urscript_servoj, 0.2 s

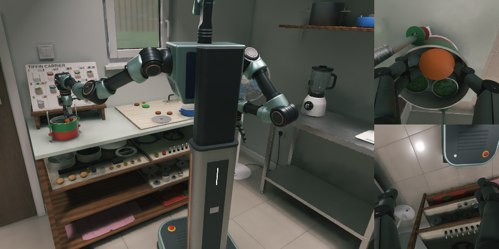R joints -50 17 139 11 -87 -77, 162 -267 794, 0 0 -100, 0 100 0, 126, tips 0 -75 146, 12 74 147, -12 74 147. L joints 34 48 53 39 -96 -12, 493 639 911, 2 0 -100, -96 -27 -2, 53, tips 0 37 145, 12 -34 147, -12 -33 147. Torso joints 742. Base. Camera -1043 466 1465, 87 -31 -38, -33 -94 3
servoj([-0.8757, 0.2964, 2.4216, 0.1891, -1.5260, -1.3493]) # right
rq_move(0) # right
set_thumb([0.000, -0.075, 0.146]) # right
set_index([0.012, 0.074, 0.147]) # right
set_middle([-0.012, 0.074, 0.147]) # right
servoj([0.5984, 0.8456, 0.9203, 0.6839, -1.6702, -0.2022]) # left
rq_move(147) # left
set_thumb([0.000, 0.037, 0.145]) # left
set_index([0.012, -0.034, 0.147]) # left
set_middle([-0.012, -0.033, 0.147]) # left
set_torso([0.742])
set_base([0.000, 0.000, 0.0000])

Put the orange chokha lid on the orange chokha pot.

rq_move(140) # left
set_thumb([0.000, 0.039, 0.145]) # left
set_index([0.012, -0.036, 0.147]) # left
set_middle([-0.012, -0.035, 0.147]) # left
set_base([0.000, 0.000, 0.0004])
